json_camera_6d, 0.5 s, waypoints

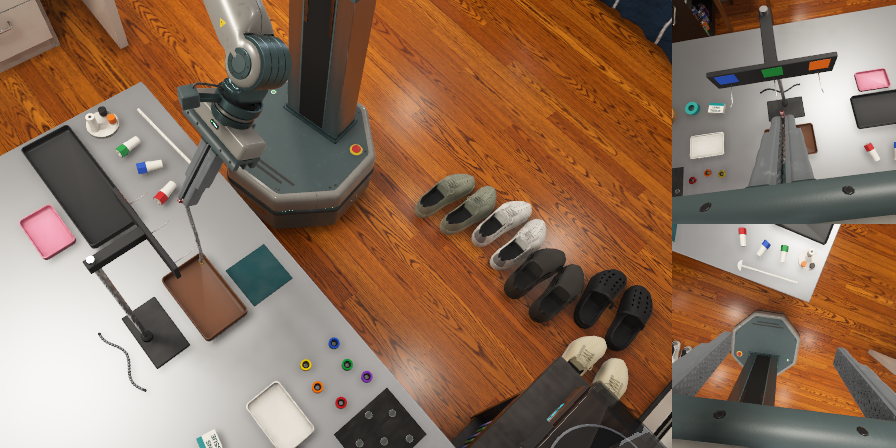R -375 -571 1045, -9 44 89, -79 -58 21, 128. L -234 -46 929, -50 67 55, -63 -72 29, 4. Camera 1258, 9 -44 -89
{"right": {"position": [-0.375, -0.571, 1.045], "rotation": [-0.613, 0.683, -0.398, -0.785, -0.582, 0.210], "gripper": 0.128}, "left": {"position": [-0.234, -0.046, 0.929], "rotation": [-0.589, 0.206, -0.781, -0.634, -0.717, 0.289], "gripper": 0.004}}

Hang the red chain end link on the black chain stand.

{"right": {"position": [-0.376, -0.572, 1.045], "rotation": [-0.612, 0.683, -0.398, -0.786, -0.582, 0.210], "gripper": 0.128}, "left": {"position": [-0.240, -0.043, 0.927], "rotation": [-0.590, 0.214, -0.778, -0.643, -0.708, 0.292], "gripper": 0.000}}
